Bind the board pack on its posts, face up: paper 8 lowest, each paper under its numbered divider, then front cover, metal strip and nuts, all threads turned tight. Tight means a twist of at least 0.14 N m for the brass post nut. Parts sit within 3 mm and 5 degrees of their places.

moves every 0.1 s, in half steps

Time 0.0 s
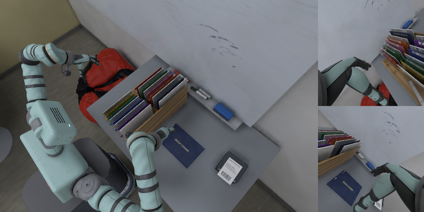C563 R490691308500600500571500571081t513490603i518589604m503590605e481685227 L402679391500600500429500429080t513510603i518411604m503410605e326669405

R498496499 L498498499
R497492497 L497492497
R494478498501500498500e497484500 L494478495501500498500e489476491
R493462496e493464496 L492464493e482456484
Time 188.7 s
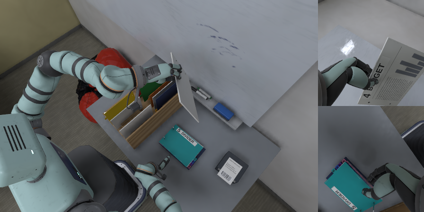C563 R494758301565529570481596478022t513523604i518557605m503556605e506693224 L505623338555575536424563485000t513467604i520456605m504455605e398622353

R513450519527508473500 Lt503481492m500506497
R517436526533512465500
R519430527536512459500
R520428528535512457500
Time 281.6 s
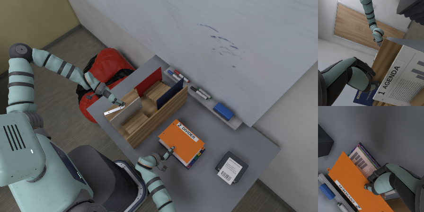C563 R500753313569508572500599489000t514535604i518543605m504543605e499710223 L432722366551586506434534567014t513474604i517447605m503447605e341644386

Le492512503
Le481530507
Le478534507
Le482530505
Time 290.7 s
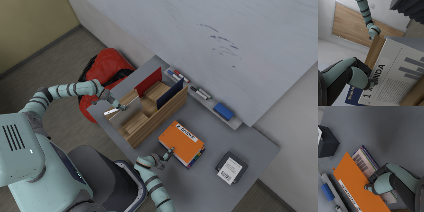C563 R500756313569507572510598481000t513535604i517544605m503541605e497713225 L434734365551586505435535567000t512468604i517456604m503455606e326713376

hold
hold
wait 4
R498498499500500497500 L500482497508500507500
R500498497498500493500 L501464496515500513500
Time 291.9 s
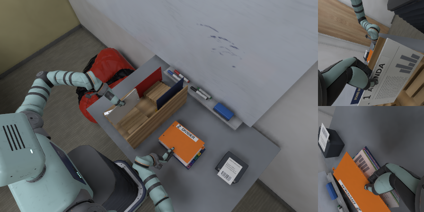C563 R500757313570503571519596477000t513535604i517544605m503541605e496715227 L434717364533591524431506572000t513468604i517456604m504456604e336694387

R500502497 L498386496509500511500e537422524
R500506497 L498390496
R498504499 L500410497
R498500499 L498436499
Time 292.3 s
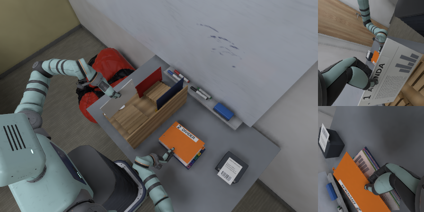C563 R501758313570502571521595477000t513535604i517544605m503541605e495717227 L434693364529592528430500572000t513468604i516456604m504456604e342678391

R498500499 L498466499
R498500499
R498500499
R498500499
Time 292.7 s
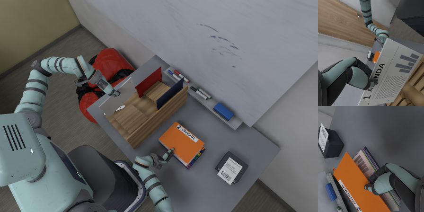C563 R500759313570502571521595477000t513535604i517544605m503541605e495717228 L434691364529592528430500572000t513468604i516456604m504456604e343675391

R497500497
R498500496
hold
R503498497
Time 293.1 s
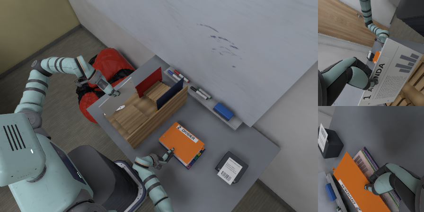C563 R500759312570502571521595477000t513535604i517544605m503541605e495717227 L434691364529592528430500572000t513468604i516456604m504456604e343676391

R503500500
R499500502 Lt500484493m500505498
hold
R497498497
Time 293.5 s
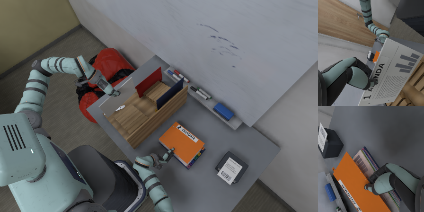C563 R501760313570502571521595477000t513535604i517544605m503541605e495717228 L434691364529592528430500572000t513468604i516456604m504456605e343676391

hold
hold
hold
R497496500494498500500 L515476492497494497500
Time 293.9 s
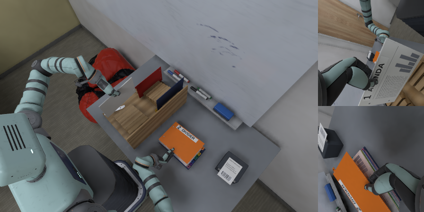C563 R500760313570503571521595476000t513535604i517544605m503541605e495717228 L435690364529592527430501571000t513468604i516456604m503456605e343676391

R495494503486500504500 L537454485492486493500
R496498505478508516500 L558430476489480488500
R496500505474512530500 L575412470486474485500
R497500503477512541500 L581406468485470481500
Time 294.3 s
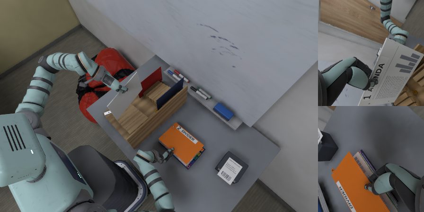C563 R500761313572526565504591460000t513535604i517544605m503541605e495717231 L449675359532591524419513558000t513467604i516456604m503456605e356669392

R500498500485512548500t498521490i500486494m501491494 L584404467484468478500
R502494501492510549500t499507497i500495498m500497498 L586404466484468478500
R503492503499506547500t500499500i501500500m499500500 L587404464486468477500
R502490501503504540500t500498500i501501499m500500499 L588408460488468474500e591460463
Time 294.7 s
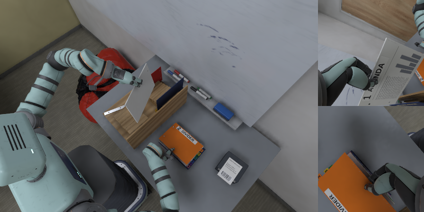C563 R500761313561552559470585456000t513534604i517546605m502544606e498712231 L469654352541588523412532534000t513467604i516456604m503456605e374657387

R498490499503502530500t500498500i500501499m500500499 L590410461491468474500
R494494492502500515500t500498500i499502500m500501499 L591412463491466474500
R485496484t500494500i500506500m500506499 L591414463492466472500
R476496476504500498500t500493500m500508499 L591416460494466471500
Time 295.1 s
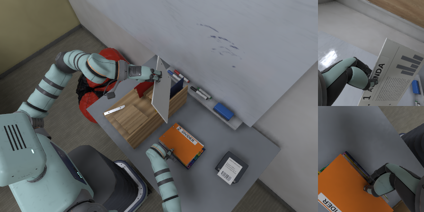C563 R498761311556557560461582458007t513529604i516549605m503548605e499710228 L490636344550582529414549509000t512467604i516456604m503456605e393647375

R474498472507500495500t500496500i501502500m501505500 L588420460497466470500
R480498474508500491500t500493501i501506501m500507501 L572436467498472475500
R486498480511500488500t500496501 L549456477499482480500
R487498478515500486500m500504500 L524476491499490489500t499484494i501508497m500506497
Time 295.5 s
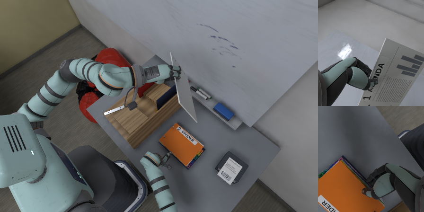C563 R495761306559550563466587463019t513523605i517555605m503555605e498712222 L504624338555575536421561494000t512467604i516456605m503456605e407639358

R484496476517500483500 L502490501
R486496477516500485500
R489496479513500488500
Li498507497
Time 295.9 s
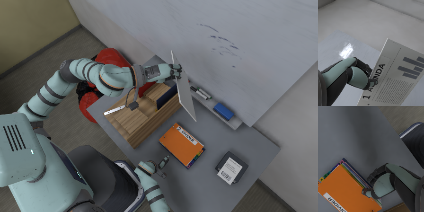C563 R493760301564535569476594475022t513522605i517556606m503556605e495714213 L505623338556574537422563492000t512467604i519456605m503455605e407639357

R497496497
hold
hold
hold
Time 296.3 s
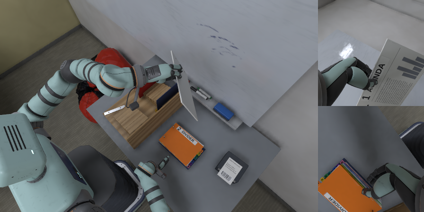C563 R493760301564535569476594475022t513522605i517556606m503556605e495714213 L505623338556574537422563492000t511467604i517456605m503455605e407639357

hold
R494496500 L494496500
L493496502
hold
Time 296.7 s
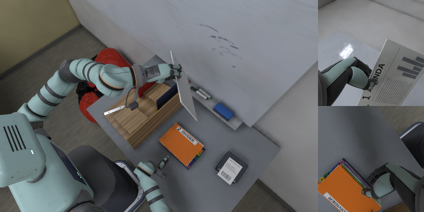C563 R492760301564535569476594475022t513522605i517556606m503556605e494714213 L505623338556574537422563492000t511467604i517456605m503455605e407639358

hold
hold
R500484506508502491500 Lt501485493i500508496m501507496
R505466512516506482500
R511450521524510473500
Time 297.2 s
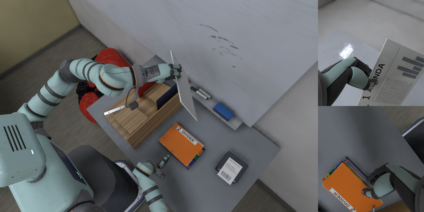C563 R493757302567526569482596481022t513522605i517556606m503557605e494715213 L505623338556574537422563492000t511467604i517456604m503455605e407639358

R517436526533512465500
R517430529536512459500
R519430530534512458500
R521428531534514458500
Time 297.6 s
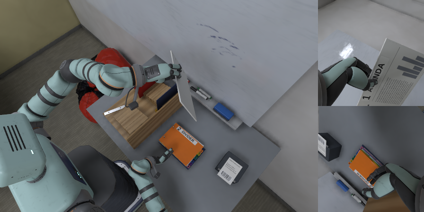C563 R498741309576489564510599506022t513522605i517556606m503557605e491720216 L505623338556574537422563492000t511467603i518456604m503455605e407639358

R521428531534514455500
R522428530531514453500
R522428530530514454500
R522428533527512454500
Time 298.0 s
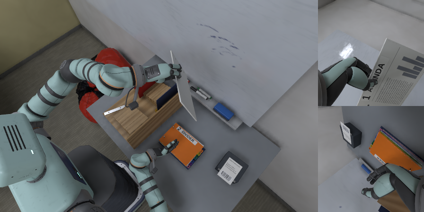C563 R504725315572450549543586525022t513522605i517556606m503557605e490724224 L505623338556574537422563492000t511467603i518456604m503455605e407639358

R522428533525512453500
R523428531527512451500
R525426532524512452500
R525426532521514452500e517474557 Lt502485494i500507497
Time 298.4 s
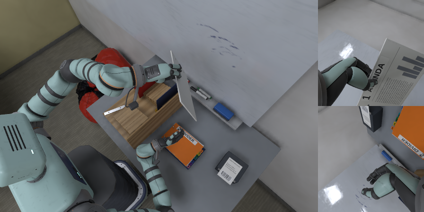C563 R509708322551419530573559534022t513522605i517556606m503557605e491721235 L505623338556574537422563492000t511467603i518456604m503455605e407639358

R526426531521514452500
R526424531519512451500
R526424531517512451500
R527424529515512449500
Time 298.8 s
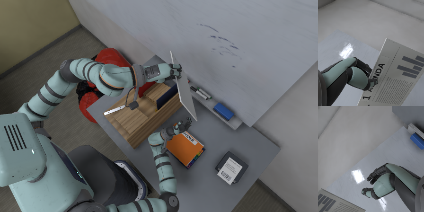C563 R515691328518403513592522531022t513522605i517556606m503557605e494714248 L505623338556574537422563492000t512467603i518456604m503455605e407639358

R527422529514512448500
R527422529512514450500
R526422528511514451500
R522422527508512454500
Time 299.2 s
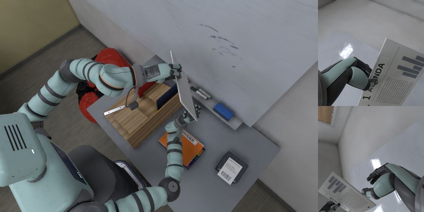C563 R519677334484401503596485523022t513522605i517556606m503557605e495705262 L505623338556574537422563492000t512467603i518456604m503455605e407639358

R516424522505510461500
R499430513503506476500
R485438505501504490500e509462511 Lm501508496
R482448500
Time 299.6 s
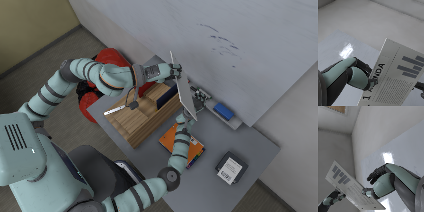C563 R520660338460408502591461516022t513522605i517556606m503557605e496695268 L505623338556574537422563492000t512467603i518456604m503455605e407639358

R481458497500500500500t500505500i500496500m500498501
R483470498t500507500i500494500m500496501
R489480501t500507500i500493500m500495500
R494488500t500506499i500493499m500494499
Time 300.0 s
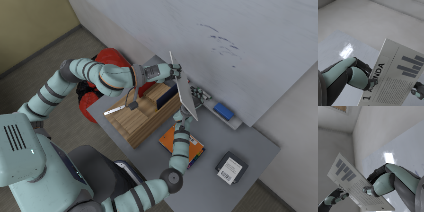C563 R518654338460408502591461516012t513528605i517551606m503553606e498691267 L505623338556574537422563492000t512467603i519456604m502456605e407639358

R496494499t500506499i500493499m500494499
Rt500505500i500494500m500495500
Ri500495500m500495500
Rt500498500i500501500m500495500
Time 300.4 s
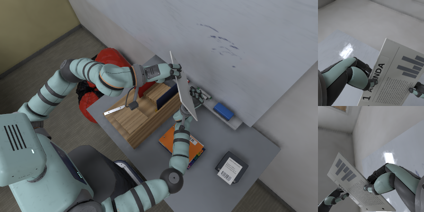C563 R518653338460408502591461516002t513532605i518546606m503547605e498691267 L505623338556574537422563492000t512467603i518456604m502456605e407639358

Rt500500499i500500499m500497500
Rt501515494i499490496m500498498
Rt503527488i499482492m501495496
Rt504533482i498478489m501491494
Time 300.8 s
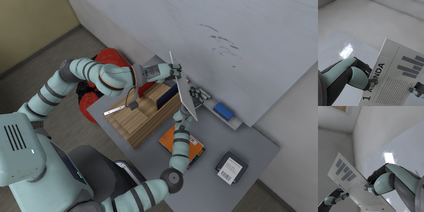C563 R518653338460408502591461516000t513533604i517545605m503545605e498691267 L505623338556574537422563492000t512467603i519456604m502456605e407639358

Rt504531484i499478489
hold
hold
Ri498477488 Lt501492498i499504499m501504498
Lt499500500i500501500m500501500
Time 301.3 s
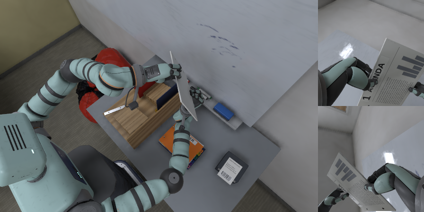C563 R518653338460408502591461516000t513534604i517545606m504545605e498691267 L505623338556574537422563492000t512467604i519456604m502456605e407639358

Lt500501500i500499500m500499500
Lt500501500i500498500m500498500
Lt500501499i500497499m500498499
Lt500502500i500497500m500497500
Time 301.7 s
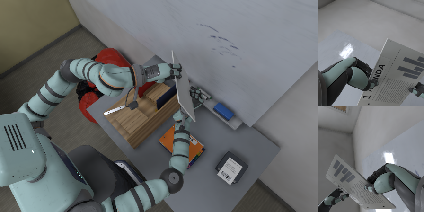C563 R518653338460408502591461516000t513534604i518544606m504545605e498691267 L505623338556574537422563492004t512470604i518454604m502453605e407639358

Lt501505500i500495501m500494500
Lt501506500i500495501
Lt501504500m501496500
Li499497500
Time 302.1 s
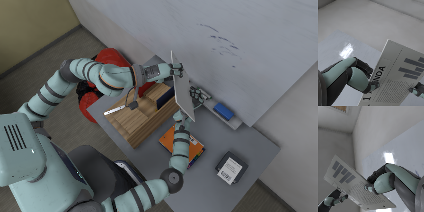C563 R518653338460408502591461516000t512534604i518544606m504545605e498691267 L505623338556574537422563492014t512475604i518449605m502448605e407639358

L490490496
L481478489
R493504496498498506500 L470474489500502500500
R488522489497496516500 L459480498502506501500
